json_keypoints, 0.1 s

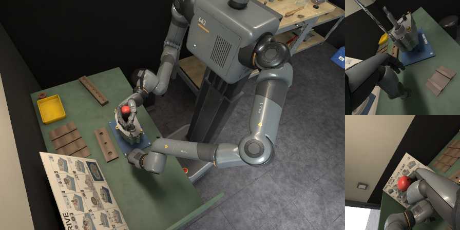R 512 9 1134, 43 90 -1, 85 -41 -33, 0, tips 19 46 120, 24 57 125, 6 49 122, -14 62 121. L 513 71 880, 0 0 -100, -22 97 0, 58, tips 16 -9 124, 27 -84 125, 6 -84 125, -13 -40 67. Base. Camera 698 393 1807, -42 -39 -82, -77 62 10
{"right": {"points": [460.3, -98.7, 1135.3, 503.8, 13.5, 1137.4, 520.8, 5.3, 1130.7], "thumb": [19.1, 46.5, 119.9], "index": [24.4, 56.8, 124.6], "middle": [5.6, 49.5, 122.4], "ring": [-14.0, 62.4, 120.8]}, "left": {"points": [513.2, 71.4, 999.9, 504.6, 109.2, 879.8, 522.0, 33.5, 879.9], "thumb": [16.5, -9.4, 123.5], "index": [26.9, -83.5, 124.9], "middle": [5.6, -83.6, 124.7], "ring": [-13.1, -40.3, 66.9]}, "base": [0.0, 0.0, 0.000]}

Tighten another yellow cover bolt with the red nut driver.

{"right": {"points": [458.6, -97.2, 1133.1, 503.2, 14.6, 1137.6, 519.9, 6.5, 1130.1], "thumb": [17.8, 48.0, 119.4], "index": [24.0, 49.0, 122.3], "middle": [5.6, 51.6, 122.7], "ring": [-13.9, 61.0, 120.8]}, "left": {"points": [513.4, 70.8, 999.7, 504.7, 108.8, 879.6, 522.2, 32.7, 879.7], "thumb": [16.5, -9.1, 123.5], "index": [27.4, -83.7, 124.9], "middle": [5.6, -83.8, 124.7], "ring": [-13.2, -40.3, 67.0]}}
